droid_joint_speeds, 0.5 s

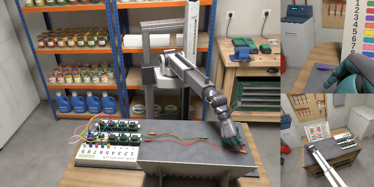R joints -8 94 215 6 -45 41, 889 168 72, 23 52 -82, 92 -40 0, 7, tips 15 29 122, 15 66 123, 6 36 87, -8 31 78, -18 32 71. Torso joints 555. Base. Camera 1678 -334 925, -84 4 -54, 9 99 -7

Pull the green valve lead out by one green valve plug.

[0.27, 0.10, -0.102, 0.40, -0.19, -0.52, 0.93, 0.000, 0.000, 0.000, 0.000, 0.000, 0.000, 0.000, 0.000, 0.000, 0.000, 0.000, 0.000, 0.000, 0.000, 0.000, 0.000, 0.000, 0.000, 0.000]
